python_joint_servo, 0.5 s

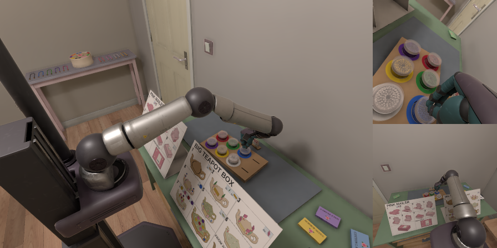R joints 8 77 -10 44 50 71 -117, 689 -21 84, 0 0 -100, 12 99 0, 0, tips 16 43 123, 23 50 125, 6 48 124, -10 43 56, -22 41 51. Torso joints 778. Base. Camera 113 -509 816, 36 70 -62, 86 -50 -7
arm.servo_j([0.146, 1.348, -0.178, 0.766, 0.879, 1.246, -2.037])
arm.gripper.move(0.000)
arm.move_thumb(0.016, 0.043, 0.123)
arm.move_index(0.023, 0.050, 0.125)
arm.move_middle(0.006, 0.048, 0.124)
arm.move_ring(-0.010, 0.043, 0.056)
arm.move_little(-0.022, 0.041, 0.051)
torso.move(0.778)
base.move(0.000, 0.000, 0.000)

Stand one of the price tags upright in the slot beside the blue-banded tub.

arm.servo_j([0.136, 1.257, -0.172, 0.904, 0.959, 1.072, -1.903])
arm.gripper.move(0.017)
arm.move_thumb(0.015, 0.029, 0.124)
arm.move_index(0.024, 0.062, 0.125)
arm.move_middle(0.006, 0.063, 0.125)
arm.move_ring(-0.010, 0.041, 0.062)
arm.move_little(-0.021, 0.039, 0.059)
